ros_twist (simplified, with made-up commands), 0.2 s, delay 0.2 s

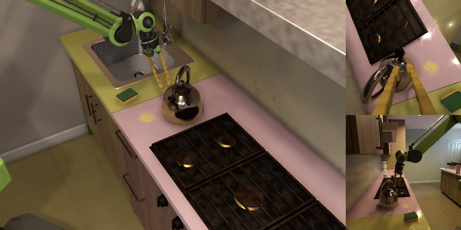R 680 -501 193, -8 -35 -93, -62 75 -23, 14. Camera -351 -1025 1069, 67 32 -67, 42 -91 -1

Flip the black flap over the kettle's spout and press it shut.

twist: {linear: {x: -0.030, y: -0.033, z: 0.005}, angular: {x: 0.32, y: -0.34, z: -0.52}}
gripper: {position: 0.014}
